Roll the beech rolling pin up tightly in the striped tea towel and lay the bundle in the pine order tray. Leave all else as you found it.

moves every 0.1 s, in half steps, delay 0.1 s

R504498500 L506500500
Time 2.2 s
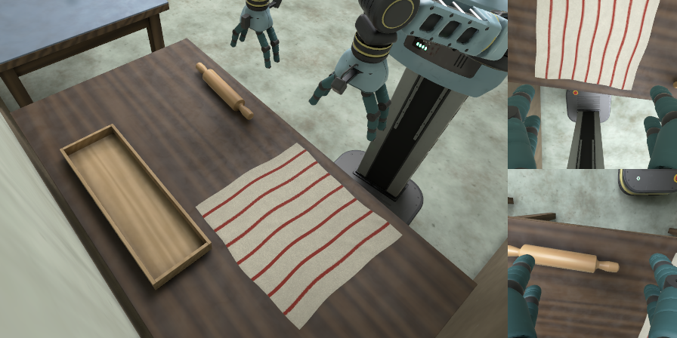C554 R507657469500600500574500433112t519434631i519566631m481566631r481434631e540597538 L549621375500600500426500567112t519566631i519434631m481434631r481566631e618594396

B504498502
B513491508
R500500500 B526483515
B538476521
B546471525
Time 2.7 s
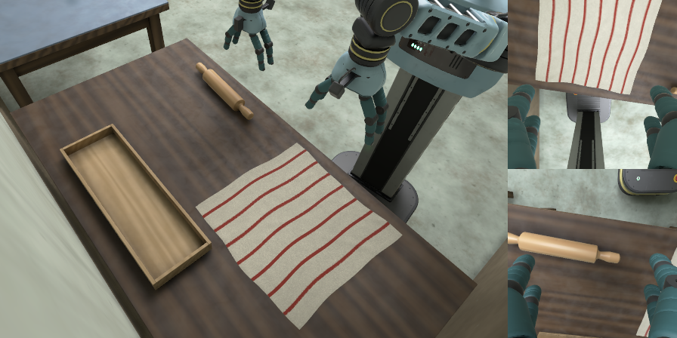C554 R497656461500600500577500436112t519434631i519566631m481566631r481434631e526597531 L543621369500600500423500564112t519566631i519434631m481434631r481566631e609594393

B548469528
B546470527
B540474523
B531481517
B519489511
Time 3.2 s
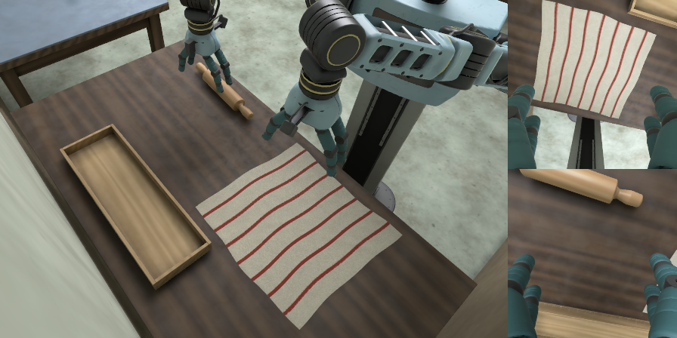C554 R471657439501600500582500443112t519434631i519566631m481566631r481434631e496597513 L524621351500600500418500557112t519566631i519434631m481434631r481566631e591594382

L516498507
hold
hold
hold
hold
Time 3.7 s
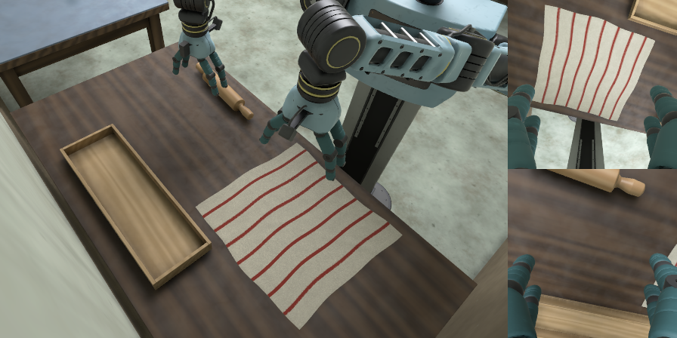C554 R470656438500600500583500444112t519434631i519566631m481566631r481434631e494597511 L525621351500600500417500556112t519566631i519434631m481434631r481566631e589594381

hold
hold
hold
hold
hold
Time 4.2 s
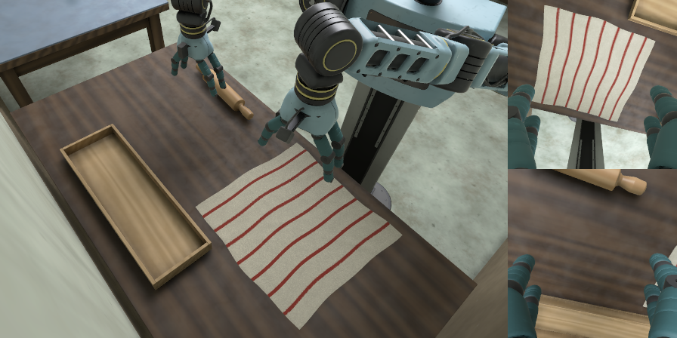C554 R470657438500600500583500444112t519434631i519566631m481566631r481434631e494597511 L525621350500600500417500556112t519566631i519434631m481434631r481566631e589594381

hold
R505502508500492500500t500503500i500497500m500497500r500503500 L514510499500492500500t500497500i500504500m500504500r500496500
R509506515500486500500t500512500i500488500m500488500r500512500 L530518500500486500500t500488500i500512500m500512500r500488500
R514510525500476500500 L552532499500476500500t500488500i500512500m500512500r500488500
R520516537500464500500t500511500i500489500m500489500r500511500 L574548499500464502500t500489500i500511500m500511500r500489500
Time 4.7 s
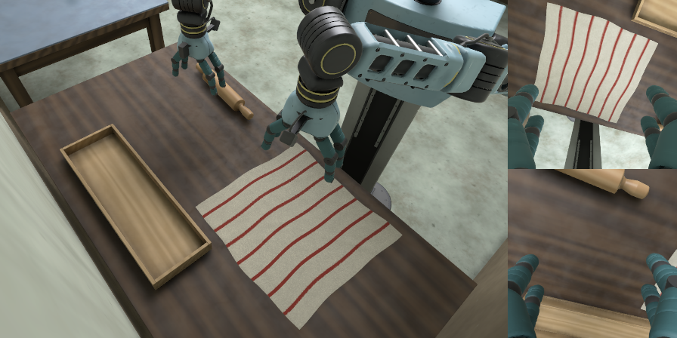C554 R470658440500600500586500449098t519444632i519557632m481557632r481443632e495597512 L527624350501600499414501551098t519557631i519443631m481443631r481557631e598592369

R523524552500450500500t500511499i500490499m500490499r500510499 L590562498502454502500t500489500i500511500m500511500r500489500
R524528562500442500500t500511500i500489500m500489500r500511500 L600572499502446500500t500489500i500511500m500511500r500489500
R526530566500438500500t500502500i500496500m500496500r500504500 L604576499502444500500t500489500i500511500m500511500r500489500
R526532566502436500500t500513500i500479500m500479500r500521500 L606578497502442500500t500489500i500511500m500511500r500489500
R526532566502436500500t500502500i500497500m500497500r500503500 L604578497502442500500t500499500i500505500m500505500r500495500
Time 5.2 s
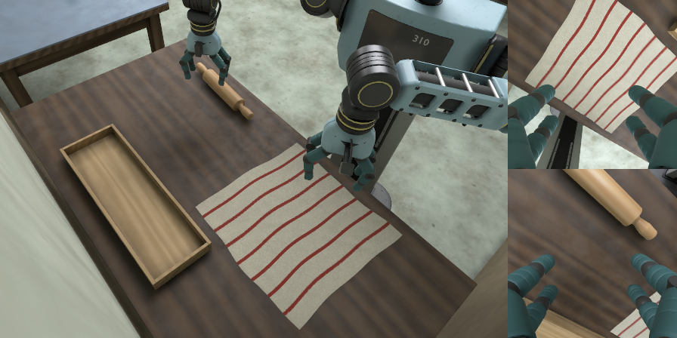C554 R475664451500600499599499488074t519455631i519545632m481545632r481455632e504591520 L546638349499600499401499516067t519541631i519457631m481457631r481543631e623595350

R526532566502434502500t500514499i500480499m500480499r500520499 L604578497502442498500t500493499i500511499m500511499r500489499
R528532566500434502500t500497499i500505499m500505499r500495499 L604578497502442498500t500497500i500503500m500503500r500497500
R528532566500434500500t500497500 L604578497502442498500t500495500i500504500m500504500r500496500
R528532564500436500500 L604578497502442500500t500490499i500515498m500515498r500485498
R526532564502436500500 L605578495502442500500t500499500i500501500m500501500r500499500
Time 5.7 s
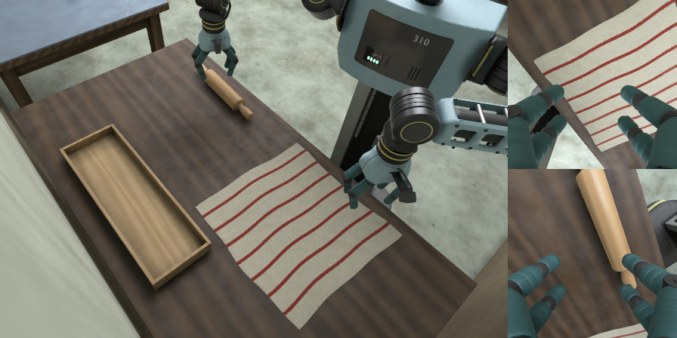C554 R480671465500600499594500535067t519458631i519541631m481541631r481459631e516587527 L568655348499600500403499474052t519534631i519466631m481466631r481534631e645601344

R524540558502442500500t500499500 L601576495502444498500e594526500
R519552543502456500500 L596570496502448498500
R512560527502472500500 L582562497500454498500
R505552514 L564546498500464498500
R504538506 L542532499500476498500
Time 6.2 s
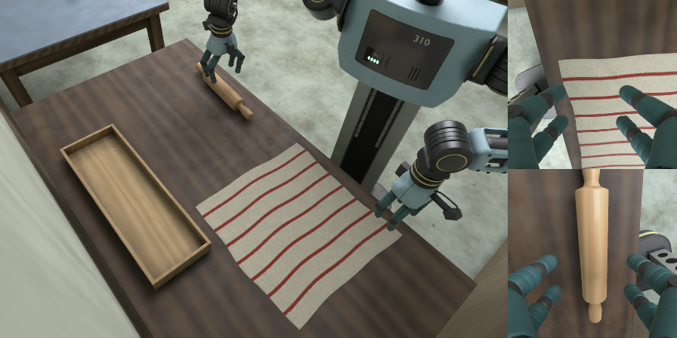C554 R483682473500600500580500561069t519457631i519543631m481543631r481457631e518587528 L586669347499600500419499442053t519535631i519465631m481465631r481535631e663606344

hold
hold
L504500502
L504500502500500500500
hold
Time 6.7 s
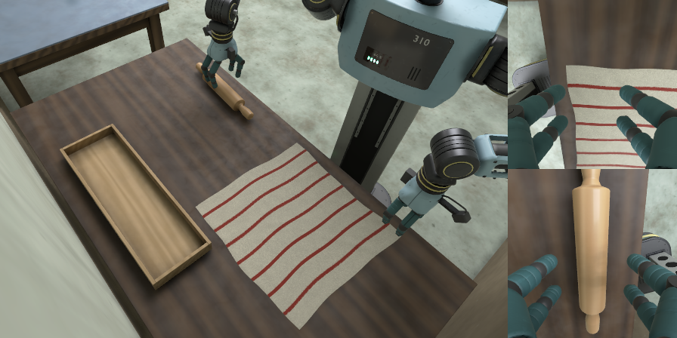C554 R483684474500600500579500561069t519457631i519543631m481543631r481457631e517587528 L589671347500600500422500437053t519535631i519465631m481465631r481535631e665607345

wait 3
L502498500
R502498502
hold
hold
R502516500
R502534500t500505500i500495500m500495500r500505500
R502556500
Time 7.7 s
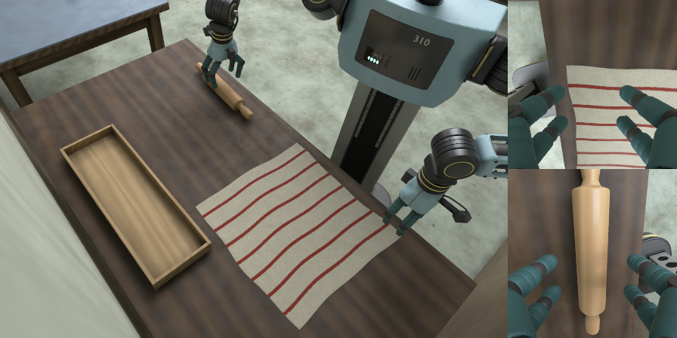C554 R483687474500600501579500561068t519458631i519542631m481542631r481458631e516588527 L589671347500600500422500437053t519535631i519465631m481465631r481535631e665608345

R502564500t500501500i500499500m500499500r500501500
R502560502t500507499i500488499m500488499r500512499
R502546502t500501500i500499500m500499500r500501500
R502526502t500508499i500489499m500489499r500511499
Rt500499500i500503500m500503500r500497500
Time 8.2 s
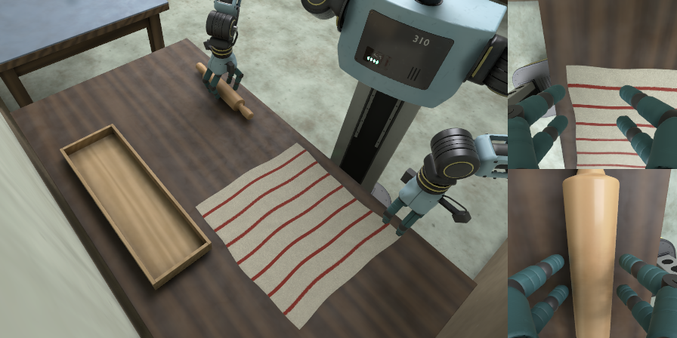C554 R483698474500600500579500561054t519464631i519535631m481535631r481465631e509592525 L589671347500600500422500437053t519535631i519465631m481465631r481535631e665608345

hold
Rt500505501i500496501m500496501r500504501
Rt500505501i500495501m500495501r500505501
Rt500505500i500495500m500495500r500505500
Rt500505500i500495500m500495500r500505500
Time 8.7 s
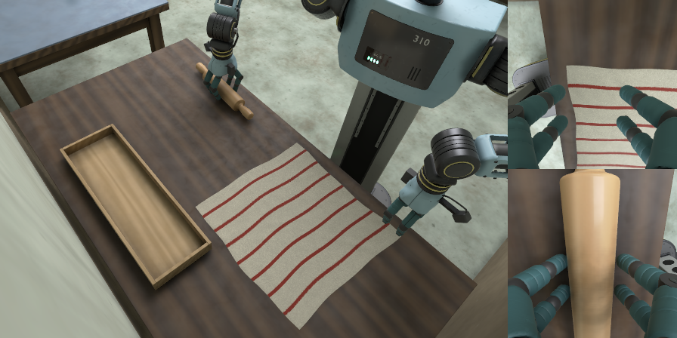C554 R483698474500600500579500561045t519469631i519531631m481531631r481469631e509592525 L589671347500600500422500437053t519535631i519465631m481465631r481535631e665608345

Rt500506498i500491498m500491498r500509498
Rt500517495i500474492m500474492r500526492
Rt500527490i500461482m500461482r500539482
Ri500461482m500461482r500539482
Rt500523492i500464484m500464484r500536484
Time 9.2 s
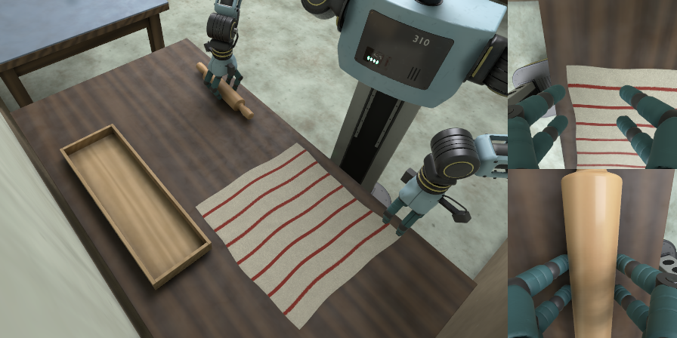C554 R483698474500600500579500561038t519473630i519527631m481527631r481473630e509592525 L589671347500600500422500437053t519535631i519465631m481465631r481535631e665608345

Rt500521493i500467486m500467486r500533486
Rt500520494i500468488m500469488r500531488
Rt500519495i500470489m500470489r500529489
Rt500518495m500471489
R502486500i500471490r500528490
R502466500t500517495i500472490m500472490r500527490e519492511
R507442492
R518422477
R531426452
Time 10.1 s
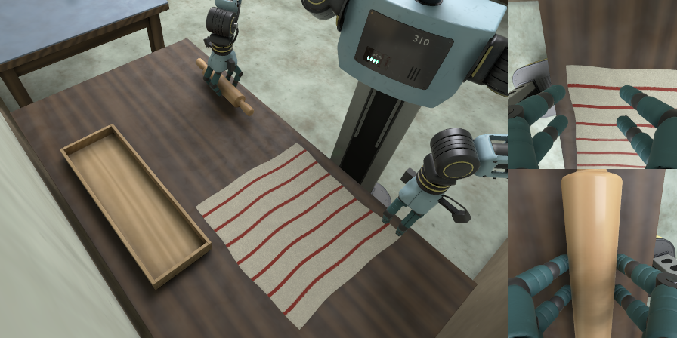C554 R484691472500600500579500561039t519473630i519528631m481528631r481473630e513590527 L589671347500600500422500437053t519535631i519465631m481465631r481535631e665607345

R547450423
R558476404
R563494392498498498500
R563500390498498498500
R565502388
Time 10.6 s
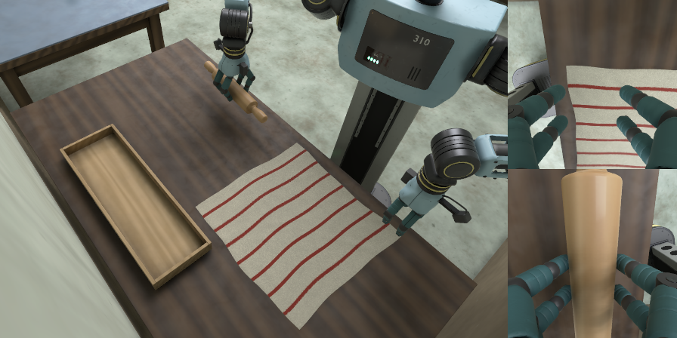C554 R495685453500600501579499561039t519473630i519528631m481528631r481473630e502597522 L589671346500600500422500437053t519535631i519465631m481465631r481535631e665607345

R567500390 L504498502
R569500390
R567500390498500502500
R567500388e456674371
R569500388e477654356
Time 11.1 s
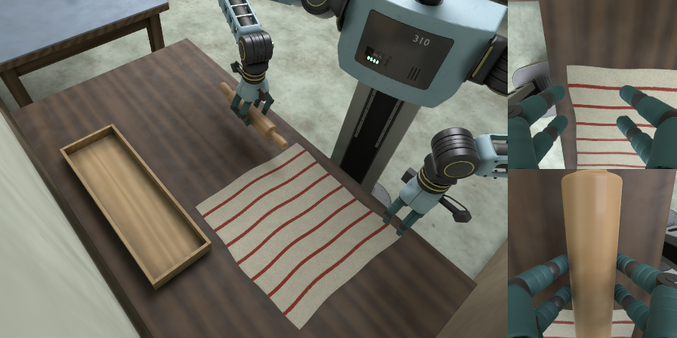C554 R508685430500600501579500561039t519473630i519528631m481528631r481473630e486630503 L589671347500600500422500437053t519535631i519465631m481465631r481535631e665607345

R569500388498498500500e496624347
R571498388e504586346
R571498388e506544350
R569498388e508506354
R567500390e515490361
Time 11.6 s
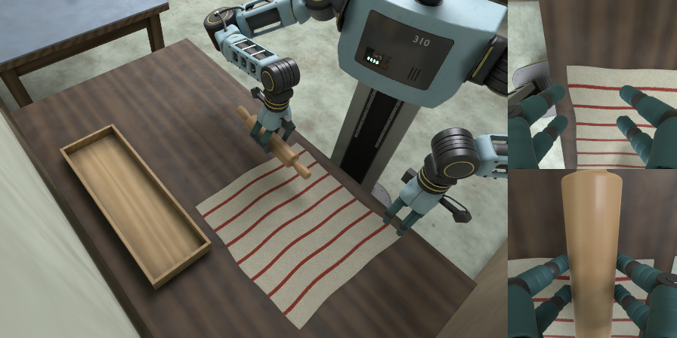C554 R522686406500600501579500562039t519473630i519528631m481528631r481473630e486647471 L589671347500600500422500437053t519535631i519465631m481465631r481535631e665607345

R567500390498498500500e523482367
R567500392e532480374
R567500390e544486381
R567500390
R565506394
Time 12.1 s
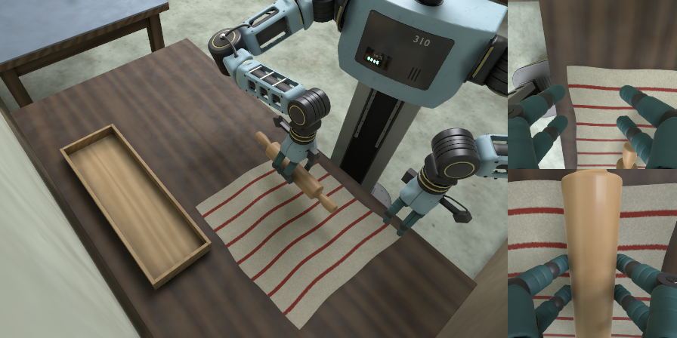C554 R535686382499600501578500562039t519473630i519528631m481528631r481473630e493644444 L589671346500600500422500437053t519535631i519465631m481465631r481535631e665607345

R561514402
R547530423
R529550452
R513556479
R504548494
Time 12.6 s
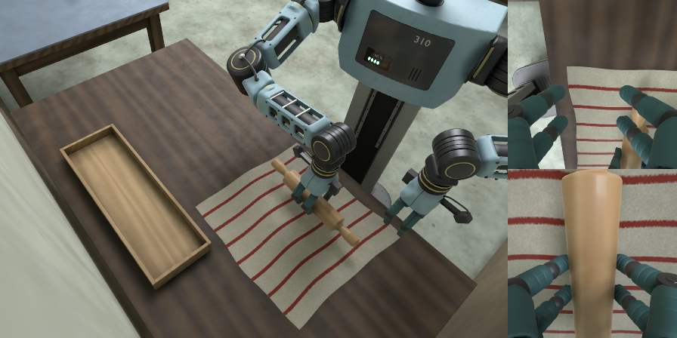C554 R545693367499600501578500562039t519473630i519528631m481528631r481473630e504645431 L590671346500600500422500437053t519535631i519465631m481465631r481535631e665607345

R500534502t500509498i500485496m500485496r500514496
Rt499500500i500499500m500501500r500501500
Rt500498500i500502500m500502500r500498500
Rt500496500i500504500m500504500r500496500
R500500502t500492500i500508500m500507500r500492500
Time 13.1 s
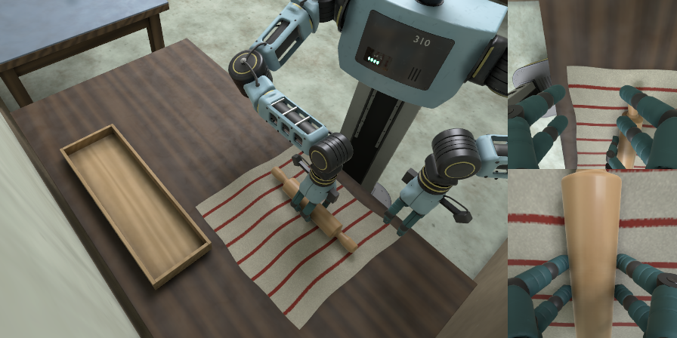C554 R545698367500600500578500563044t518470630i519530631m481531631r481470631e504647432 L589671346500600500422500437053t519535631i519465631m481465631r481535631e666607345

Rt500492500i500508500m500508500r500492500
Rt500495500i500505500m500505500r500494500
hold
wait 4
R498498504
Rt500500501
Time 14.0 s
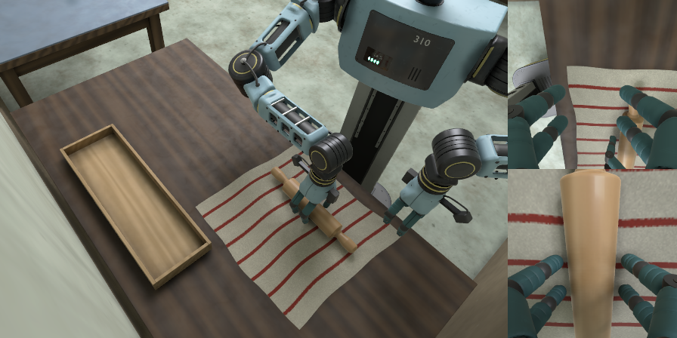C554 R544698367500600500578500563057t518463630i519537631m481537631r481463631e504647432 L589671346500600500422500437053t519535631i519465631m481465631r481535631e665607345

hold
hold
hold
R500478502 L493508512
R500456506t500501500i500499500m500499500r500501500 L484518523
R503436520t500504500i500493500m500493500r500507500 L471534538
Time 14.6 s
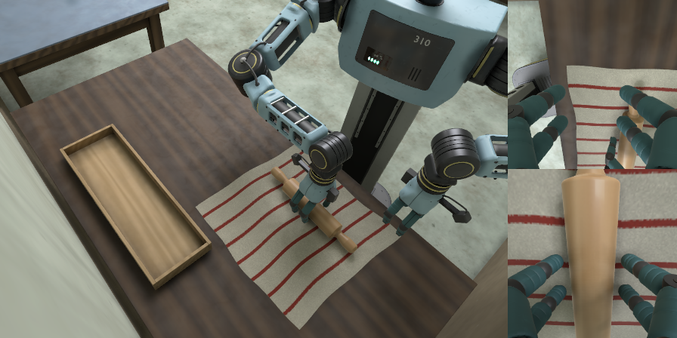C554 R544695367500600500578500563057t518463631i519537631m481537631r481463631e503646432 L588672348500600500422500437053t519535631i519465631m481465631r481535631e664608344

R503434542t500501500i500499500m500499500r500501500 L463544550
R505452574t500505499i500492499m500492499r500508499e462480532 L454554559
R507478603t500499500i500502500m500502500r500499500e453484549 L452560565
R510496621t500499500e450494563 L454564563
R512508627 L460566556
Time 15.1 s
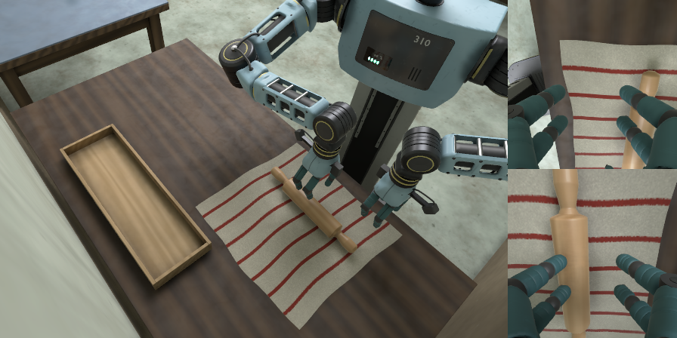C554 R546687382500600499578501563051t518466631i519533631m481533631r481467630e495643439 L580683359501600500422500437053t519535631i519465631m481465631r481535631e652610342

R511526613 L473570538
R508546591 L487572521
R506562557 L495564510
R504566528 L500552504
R503558510502498500500 L500540500e490512499
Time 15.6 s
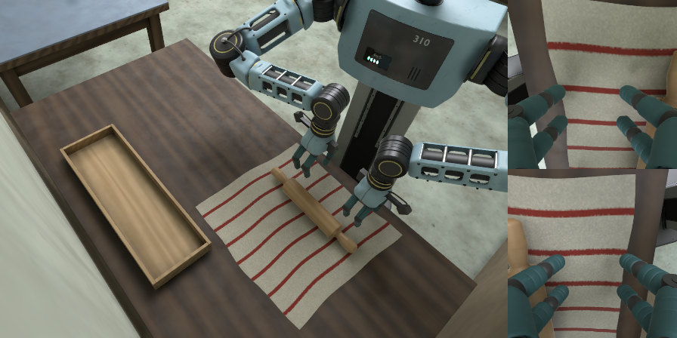C554 R547696399500600499578500562054t518465631i519535631m481535631r481466631e491647450 L576697364500600500422500437053t519535631i519465631m481465631r481535631e644617341

R502542504 L500528500
R502524502 L500516500
R500510502 L502506502
L502506502
hold
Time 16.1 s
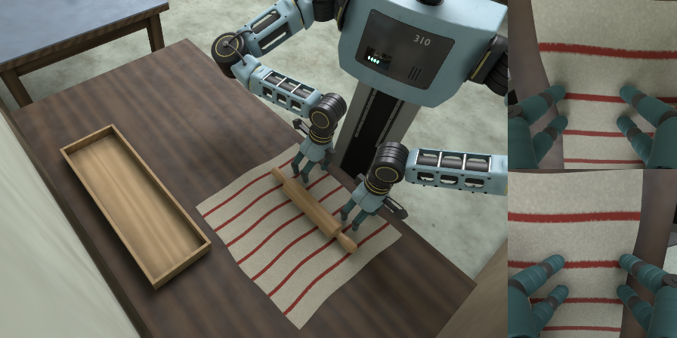C554 R547701399500600500578500563054t518465631i519535631m481535631r481465631e492649451 L576701364500600500422500437053t519535631i519465631m481465631r481535631e643617341

hold
Rt500504500i500494500m500494500r500506500 L500506500t500496500i500506500m500506500r500494500
R496504500t500512498i500482497m500482497r500518497 L498504500t500488498i500518497m500518497r500482497
R494504498t500522495i500468491m500468491r500532491 L496504498t500479495i500532491m500532491r500468491
R492504495t500530490i500457481m500457481r500542481 L494502496t500470490i500543481m500543481r500457481
R494502496t500526490i500466483m500466483r500534483 L494502496t500476491i500533484m500533484r500466484
R496500498t500514496i500484494m500484494r500516494 L494498496t500487497i500514495m500514495r500485495
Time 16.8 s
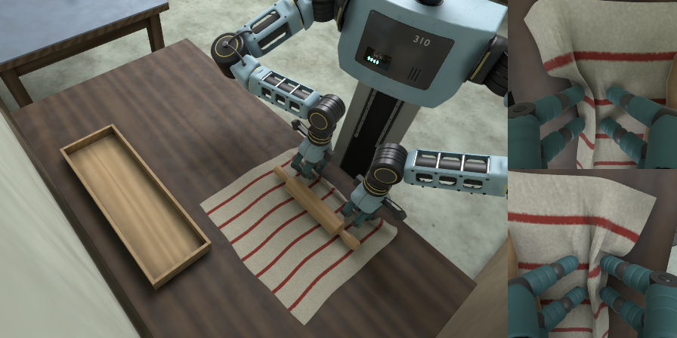C554 R546701398500600500578500563000t518488625i519503622m481508624r481492624e492649451 L575701363500600500422500437000t519512625i519496622m481493624r481508624e642618341

R496500498t500508499i500492498m500487496r500513496 L496500498t500493499i500507499m500511497r500489497
R494500498t500500502i500502503m500498501r500502501 L494500498t500501502i500497503m500500501r500499501
R494502496t500493504i500513506m500509504r500491504 L494502498t500507503i500487506m500491504r500509504
R494504496t500490504i500517507m500513505r500486505 L494502496t500510504i500483507m500486505r500513505
R494504496t500492504i500515506m500512505r500488505 L494504496t500508504i500487506m500489505r500511505
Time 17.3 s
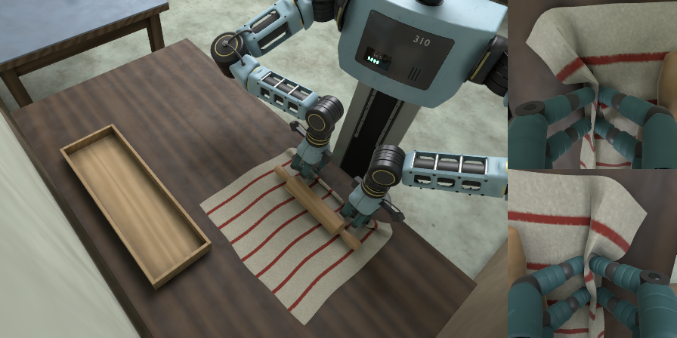C554 R545701397500600500578500563005t518488628i519509627m481510627r481490628e491648451 L574701362500600500422500437006t519513628i519491627m481489627r481511628e642618341

R492506495t500492503i500508503m500510504 L494508494t500507503i500492503m500492503
R492508495t500500501i500498500m500499500r500503499 L494508494t500500501i500502500m500502500r500497500
R492508495t500510497i500484495m500485495r500516494 L494508494t500489496i500517493m500517493r500483493
R490508493t500519491i500471485m500471485r500529485 L494508494t500480491i500531484m500531484r500470484
R492506495t500525486i500464476m500463476r500536476 L494506496t500475486i500537475m500537476r500464475
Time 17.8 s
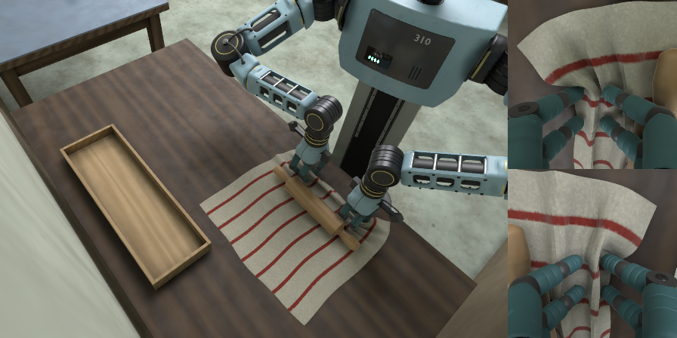C554 R544701396499600500578500563007t518487629i519510628m481510628r481490628e491648451 L572701361500600500422500437006t519513629i519491628m481490628r481509628e640618341

R494502498t500521488i500471479m500468478r500532478 L496502498t500480489i500529480m500531479r500469478
R496502498t500520489 L496502498
R494502496 L494502496
R492504495 L494504496
hold
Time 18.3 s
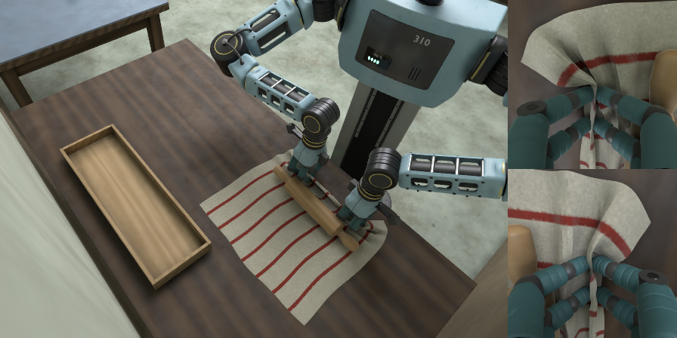C554 R543701395500600500577500563000t518491627i519506627m481508628r481493628e491648451 L571701360500600500422500437000t519510628i519495627m481492627r481508628e640618341

L498506498
hold
L500506500
hold
hold
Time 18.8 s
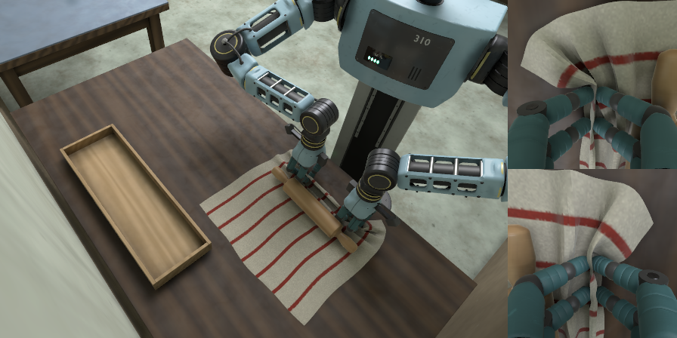C554 R542701395500600500577500563000t518491627i519506627m481508628r481493628e491648451 L571701360500600500422500437000t519510628i519495627m481492627r481508628e639618341

hold
hold
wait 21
R502496504 L504498502
R507490509502500500500 L510490507
R517484517504500494500 L519484515504500494500
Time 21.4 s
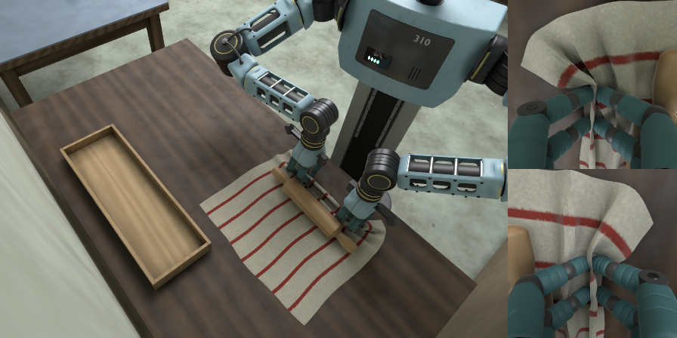C554 R542701395500600500578500563000t518491627i519506627m481508628r481492628e491648451 L571701360500600500422500437000t519510628i519495627m481492627r481508628e640618341

R530482526509500491500m500468477 L530480524509500491500m500531478
R538486535513500485500 L538484533513500485500i500529479
R542490537515500481500 L542488535515500481500
R538494533515500481500 L538494533515500481500
R530496526513500485500 L530496526513500483500
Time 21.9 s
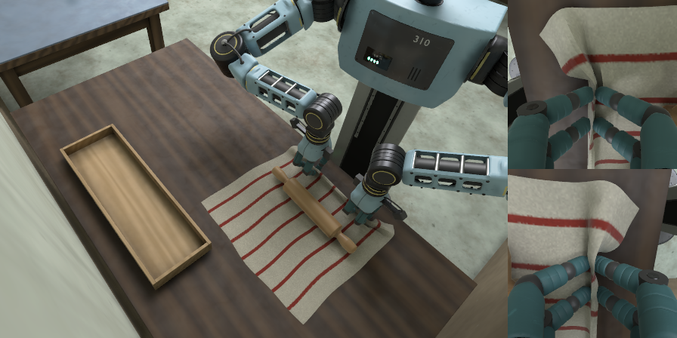C554 R549698401509599507577489563000t518491627i519506627m481508628r481492628e491649452 L578698365508599507423511438000t519510628i519495627m481492627r481508628e642617341

R521498517509500491500 L521498517
hold
hold
hold
hold
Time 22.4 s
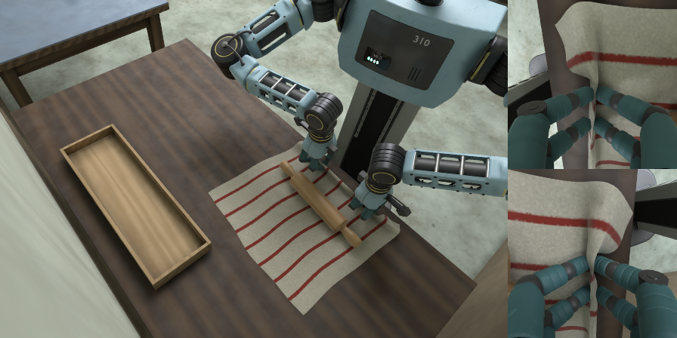C554 R552698403514598512576481562000t518491627i519506627m481508628r481493628e492650452 L581698368514598512424519438000t519510628i519495627m481492627r481508628e642618341

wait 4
R502502500
hold
hold
hold
R508498507 L508498507
R513496511 L513498511
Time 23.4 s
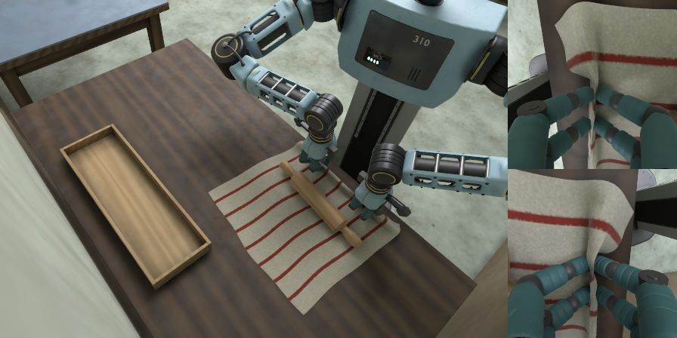C554 R552698403514598512576481562000t518491627i519506627m481508628r481493628e492650452 L581698368514598512424519438000t519510628i519495627m481492627r481508628e642618341

R519496515 L519498515
R519494515 L519496513
R509484509 L508484505
R496470500 L492470493
R481460487496502506500 L473458482496502506500
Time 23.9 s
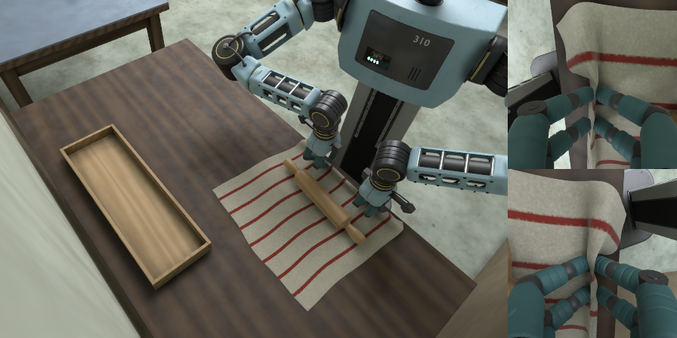C554 R555697405514598512576482562000t518491627i519506627m481508628r481493628e492650451 L584697369514598512424518438000t519510628i519495627m481492627r481508628e644617341

R469454478491504509500 L460454473491504511500
R460458473487508517500 L450458467487506517500
R454462469485508519500 L444462462485508519500
R450472467487508519500 L442472460487508517500e480482503
R448482465489506515500 L441480458489506515500
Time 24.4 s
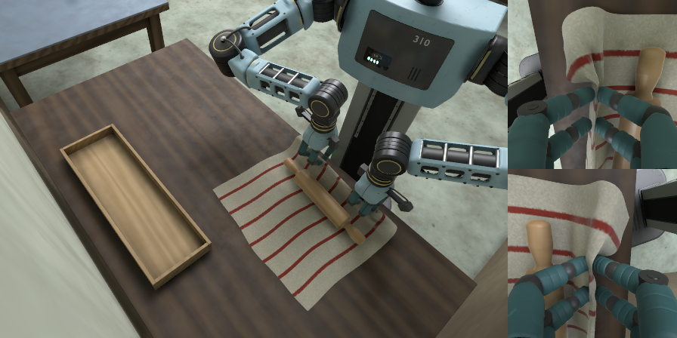C554 R548688400506600504580493560000t518491627i519506627m481508628r481492628e490644450 L574688363505600504420507440000t519510628i519495627m481492627r481508628e642613341

R448492465 L443490458
R450498465 L443498458496502506500t500479489
R456504469 L448504463
R462506471 L454508467
R467508478 L464508474
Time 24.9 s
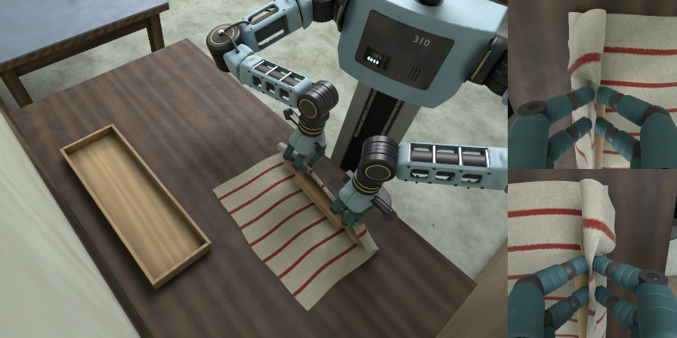C554 R537687392501600501581499558000t518491627i519506627m481508628r481492628e489642450 L562687354500600501419501442000t519510628i519495627m481492627r481508628e634613342

R473508482498500502500i500472480r500531478 L471508480i500529479
Rt500513494i500481488m500477486r500522486 L483506489t500487493i500520488m500522487r500478487
Rt500498501i500501500m500498498r500502498 Lt500501500i500500499m500502499r500498499
Rt500487504i500516504m500513503r500486503 Lt500512503i500484504m500486503r500514503
Rt501485503i500519504m500516503r500483503 Lt500514503i500481504m500483503r500517503
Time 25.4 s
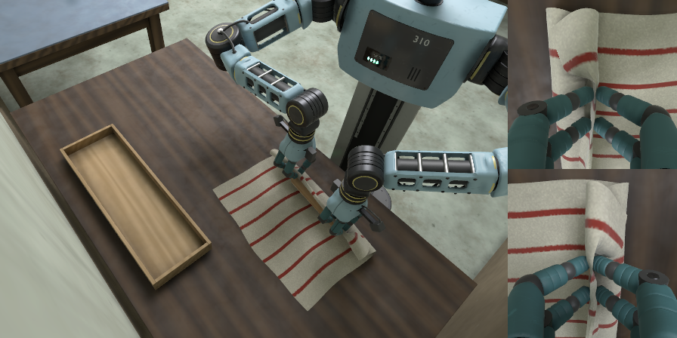C554 R533688389500600500581500558000t518490628i519506627m481509628r481492628e489642451 L557688350500600500419500442000t519511628i519494627m481492628r481508628e631614343

Rt501486503i500519504m500518503r500482504 Lt500514503i500481504m500483504r500517504
Rt500495501i500509502m500509502r500491502 Lt500506501i500490502m500491502r500509502
Rr500497501 Li500497501m500497501r500503501
R498500500t500497500i500503500m500503500r500497500 L500500500t500503500i500496500m500497500r500503500
R489504491i500503500 L490504493
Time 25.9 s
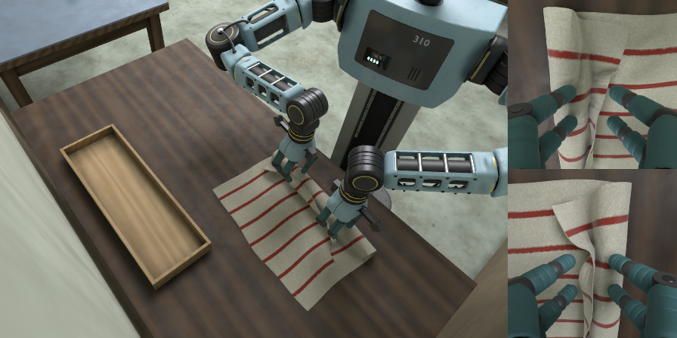C554 R533688389500600500581500558032t518476631i519524631m481525632r481476631e489642451 L557688350500600500419500442032t519524631i519476631m481476631r481524631e631614343

R477508482 L479508485
R466514476t500499500 L467514478i500499500
R460520471 L464520474
R458532471 L464530474
R462542473 L466536476m500499500
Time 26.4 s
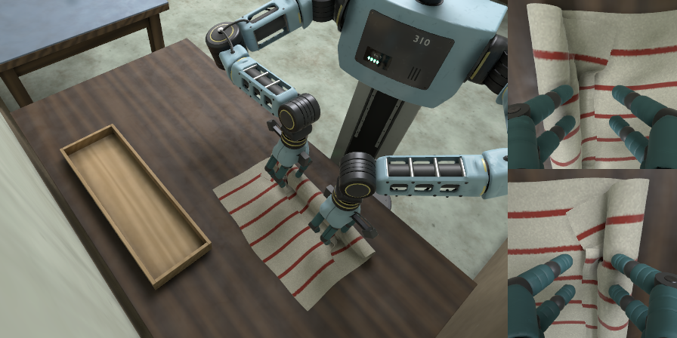C554 R527690385501600500581500558038t519473631i519527631m481524630r481473631e489641451 L551691347500600501418500442038t519527631i519473631m481474631r481527631e625617344

R464548476m500506502 L467540478
R467546480m500509503 L471538478
R469532480m500508502 L473528480
R475514482m500502501 L477512482
R483486487m500499500 L483486489
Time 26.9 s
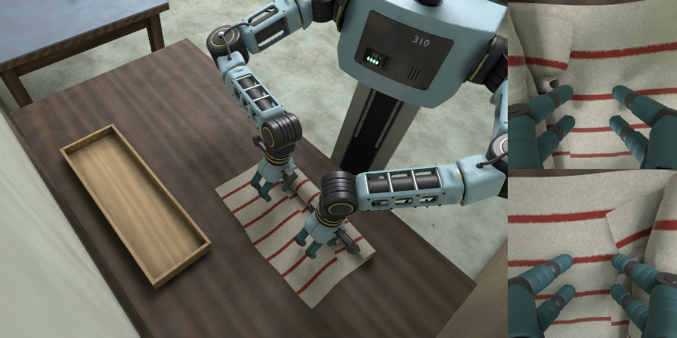C554 R519699379500600500581500558038t519473631i519527631m481529632r481473631e490643450 L545699342500600501418501442038t519527631i519473631m481473631r481527631e617622347

R490462493t500505500i500495500m500494500r500505500 L492462493t500495500i500505500m500505500r500494500
R498436498498500502500m500494499 L498438498498500502500
R506426502496500506500t500505500i500495500m500494500r500506500 L502426502496500506500t500495500i500505500
R523438512487500521500t500505500i500495500m500494500r500506500 L513438511485498519500t500495500i500505500m500505500r500494500
R545460521476500536500t500505500i500495500m500495500r500505500 L525460522474498534500t500495500i500505500m500505500r500494500
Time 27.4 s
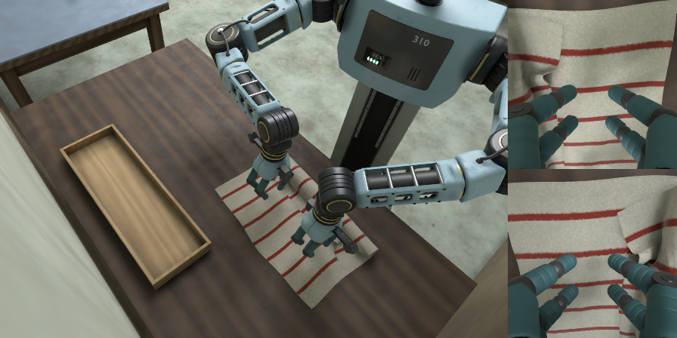C554 R517689378498600498581502558029t519478631i519522631m481523631r481478631e488639449 L543689340498600499419498442028t519522631i519478631m481478631r481522631e620617346

R562482528467500546500t500505500i500495500m500494500r500506500 L534480530465500546500t500495500i500505500m500505500r500494500
R570492531463500552500t500505500i500495500m500494500r500506500 L538492537463502552500t500495500i500505500m500505500r500494500
R572498533463500552500t500505500i500495500m500494500r500506500e521500461 L537498541464502554500t500495500i500505500m500505500r500494500e589488486
R570500533463500552500t500505500i500495500m500494500r500506500e530488440 L535502542464502554500t500495500i500505500m500505500r500494500
R566502530463500550500t500505500i500495500m500494500r500506500e539472422 L533502540467502552500t500495500i500505500m500505500r500494500
